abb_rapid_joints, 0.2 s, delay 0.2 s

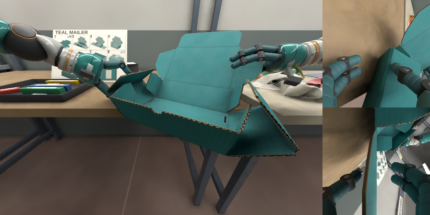R joints 42 66 -14 89 -44 59 55, 547 -230 912, 26 93 -26, -67 37 64, 50, tips 0 -34 146, 12 33 147, -12 33 147. L joints 83 77 -77 108 -57 14 -61, 559 117 855, 39 -76 -52, -1 -56 83, 49, tips 0 34 145, 12 -33 147, -12 -33 147. Torso joints 407. Base. Head 0 28. Camera 190 0 963, 88 0 -47, 0 -100 0
T_ROB_R: MoveAbsJ [42.1,65.8,-14.3,89.2,-43.7,59.4,55.2], vmax, fine, tool0;
T_ROB_R: g_MoveTo 49.6;
T_ROB_R: Set_thumb [0.0,-33.8,145.5];
T_ROB_R: Set_index [11.5,33.1,146.6];
T_ROB_R: Set_middle [-11.5,32.7,146.5];
T_ROB_L: MoveAbsJ [82.8,76.9,-77.0,107.5,-57.2,14.3,-61.1], vmax, fine, tool0;
T_ROB_L: g_MoveTo 49.4;
T_ROB_L: Set_thumb [0.0,33.7,145.1];
T_ROB_L: Set_index [11.5,-32.9,146.6];
T_ROB_L: Set_middle [-11.5,-32.7,146.5];
Set_torso [406.9];
Set_base [0.0,0.0,0.0];
Set_head [0.0,28.1];

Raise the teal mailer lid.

T_ROB_R: MoveAbsJ [44.2,65.5,-15.9,87.1,-43.7,60.7,56.7], vmax, fine, tool0;
T_ROB_R: g_MoveTo 27.1;
T_ROB_R: Set_thumb [0.0,-23.7,145.6];
T_ROB_R: Set_index [11.5,22.7,146.6];
T_ROB_R: Set_middle [-11.5,23.4,146.5];
T_ROB_L: g_MoveTo 50.0;
T_ROB_L: Set_thumb [0.0,34.0,145.1];
T_ROB_L: Set_middle [-11.5,-32.8,146.5];
Set_base [0.0,0.1,0.0];
